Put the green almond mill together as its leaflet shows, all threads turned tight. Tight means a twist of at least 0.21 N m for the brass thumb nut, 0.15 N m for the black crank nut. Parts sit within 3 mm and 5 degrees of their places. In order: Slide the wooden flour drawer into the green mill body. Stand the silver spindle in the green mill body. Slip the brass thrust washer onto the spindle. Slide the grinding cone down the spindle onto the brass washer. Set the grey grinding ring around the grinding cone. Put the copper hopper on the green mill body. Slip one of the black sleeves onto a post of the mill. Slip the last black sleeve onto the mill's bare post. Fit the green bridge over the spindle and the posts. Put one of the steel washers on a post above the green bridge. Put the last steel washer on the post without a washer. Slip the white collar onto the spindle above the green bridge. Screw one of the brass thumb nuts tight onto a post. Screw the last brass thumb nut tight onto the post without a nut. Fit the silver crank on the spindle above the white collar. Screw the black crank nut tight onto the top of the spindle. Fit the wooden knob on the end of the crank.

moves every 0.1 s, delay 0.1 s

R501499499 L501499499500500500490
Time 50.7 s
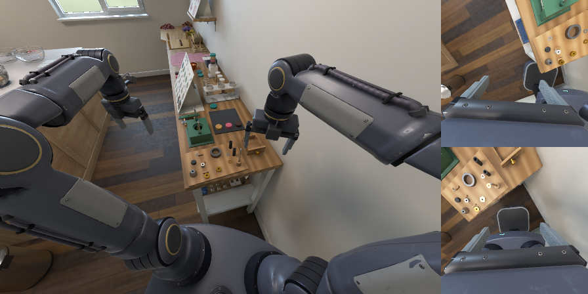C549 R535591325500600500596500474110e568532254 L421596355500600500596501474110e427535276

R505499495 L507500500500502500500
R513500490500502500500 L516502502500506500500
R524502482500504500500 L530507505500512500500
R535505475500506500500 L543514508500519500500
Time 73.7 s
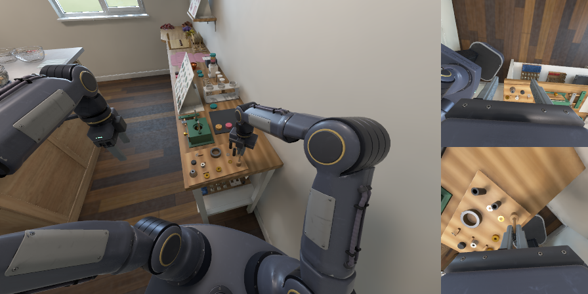C549 R524638356500600500588500453007e552547291 L419596330500600500475500597070e421538252

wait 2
R501488499
R501476499
R502463498
R504458495
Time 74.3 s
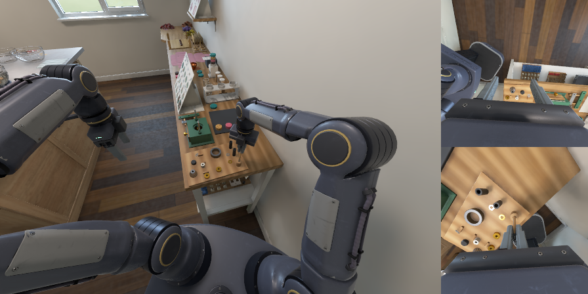C550 R524632356500600500588500453007e553546289 L419596330500600500475500597070e421538252

R511461488
R518471480
R527485472
R534497466
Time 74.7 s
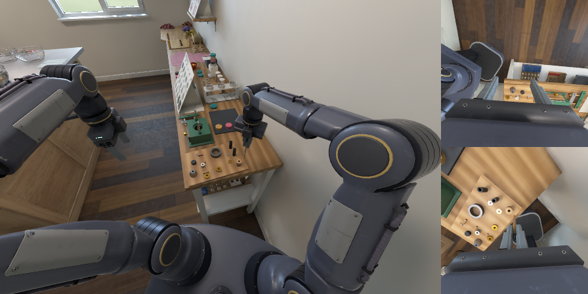C549 R529618351500600500588500453007e556541281 L419596330500600500475500597070e421538252

R540505459
R543507456
R545508453
R544508455
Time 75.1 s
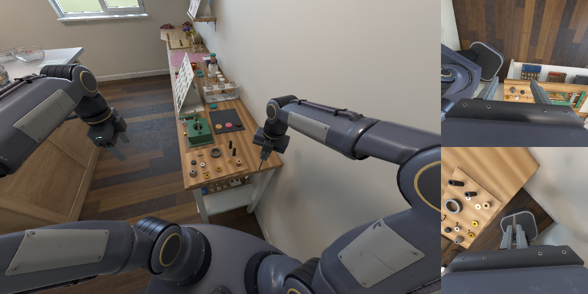C549 R546620334500600500588501453007e567535266 L419596330500600500475500597070e421538252

R544508455
R544507455
R544507455
R541507456
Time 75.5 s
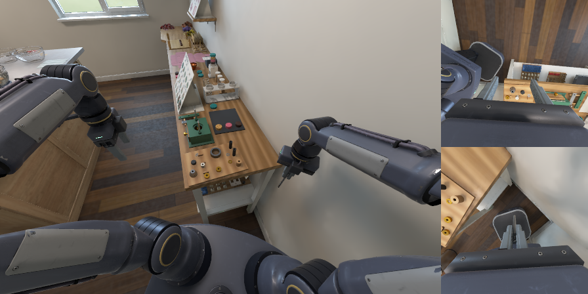C549 R564624315500600500588501453007e576533247 L419596330500600500475500597070e421538252

R537507461
R531506468
R523504477
R514502485
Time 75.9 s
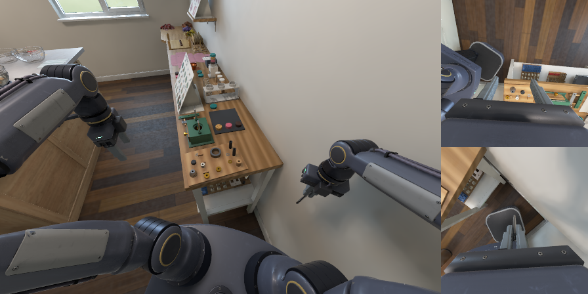C549 R578627300500600500588501453007e580535230 L419596330500600500475500597070e421538252

R507501492
hold
hold
R500499500
hold
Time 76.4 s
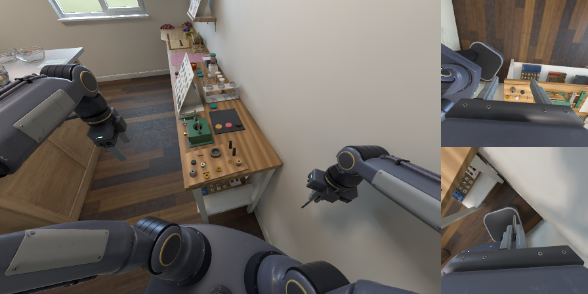C549 R580627297500600500588500453007e581535226 L419596330500600500475500597070e421538252

hold
R500499500
R500499501
hold
R500500500
hold
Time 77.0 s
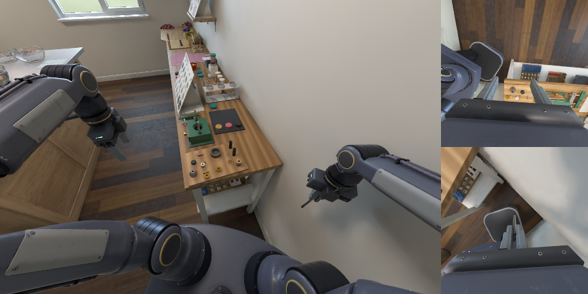C549 R580627297500600500588500453007e580535226 L419596330500600500475500597070e421538252

hold
B500501499
B499506495
B497513488
B495520482
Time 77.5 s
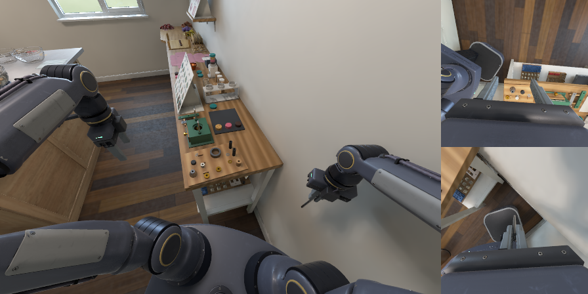C549 R580627297500600500588500453007e580535227 L419596330500600500475500597070e421538252

B494526476
B493533470
B492539464
B491545459
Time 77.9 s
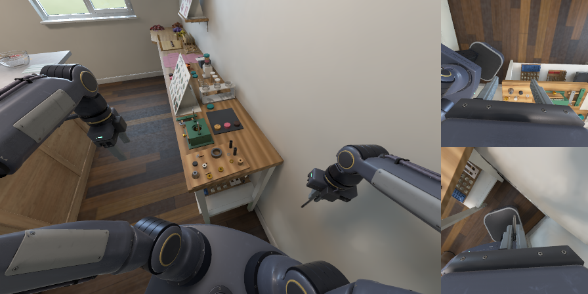C549 R580627297500600500588500453007e578535226 L419596330500600500475500597070e419538253

B490550455
B489554451
L500500500 B488560445
B488564442
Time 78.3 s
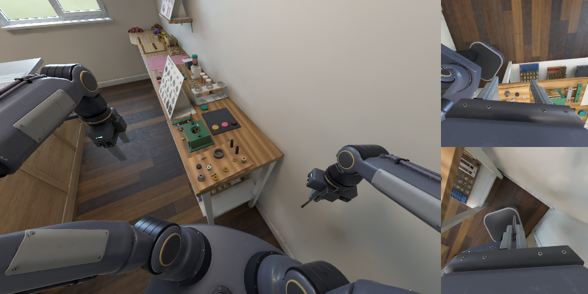C549 R580627297500600500588500453007e577535225 L419596330500600500475500597070e418538254

B487568438
B487570437
B487572434
B487572434
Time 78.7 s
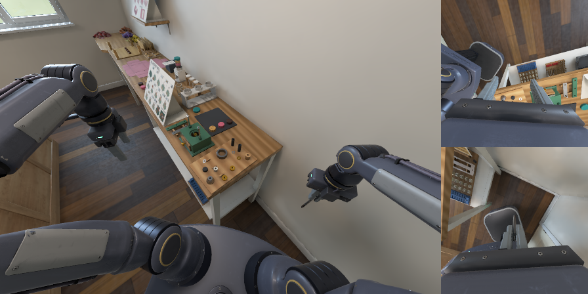C549 R580627297500600500588500453007e580535227 L419596330500600500475500597070e421538253

B486575431
B486575432
B487574434
B487573434
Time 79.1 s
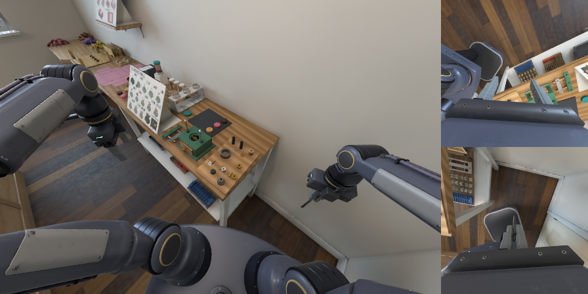C549 R580627297500600500588500453007e581535227 L419596330500600500475500597070e422538253

B487571435
B487567438
B488565441
B488562444
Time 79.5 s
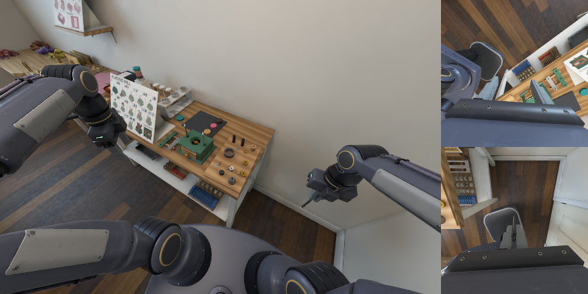C549 R580627297500600500588500453007e577535225 L419596330500600500475500597070e418538254

B489558448
B489553451
B491546457
B492541462
